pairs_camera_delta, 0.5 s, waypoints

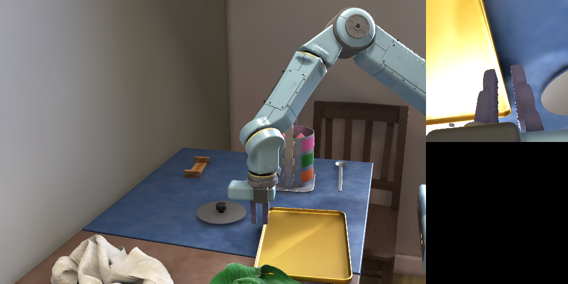R 117 179 1098, 4 95 32, -98 -3 21, 14. Camera 566, -4 -95 -32

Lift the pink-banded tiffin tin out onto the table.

position x=+3 y=+8 z=-2 rotation rx=-0.1 ry=+0.0 rz=-0.1
